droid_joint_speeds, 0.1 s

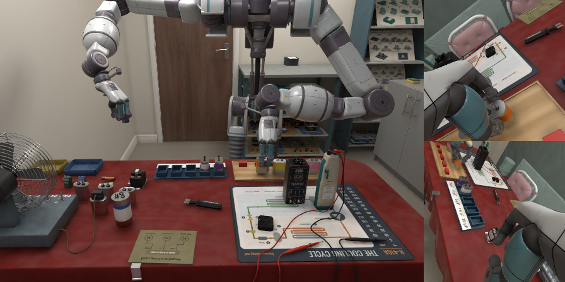R joints 59 103 -84 115 128 -34 -74, 375 -527 195, 1 -1 -100, 57 82 0, 10, tips 24 37 133, 26 80 136, 8 54 93. L joints 29 39 -71 134 -7 -98 85, 373 61 71, 0 -1 -100, -98 -20 0, 25, tips 21 -35 153, 33 -80 155, 9 -80 154. Torso joints 554. Base. Camera 1438 65 600, -90 -18 -39, -19 98 -1

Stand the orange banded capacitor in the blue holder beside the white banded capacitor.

[0.00, 0.00, 0.00, 0.00, 0.00, 0.00, 0.00, 0.92, 0.000, 0.000, 0.000, 0.000, 0.000, 0.000, 0.000, 0.000, 0.000, 0.26, -0.06, 0.07, 0.31, 0.31, -0.38, -0.19, 0.92, 0.000, 0.000, 0.000, 0.000, 0.000, 0.000, 0.000, 0.000, 0.000, -0.001, 0.000, 0.000, 0.00]
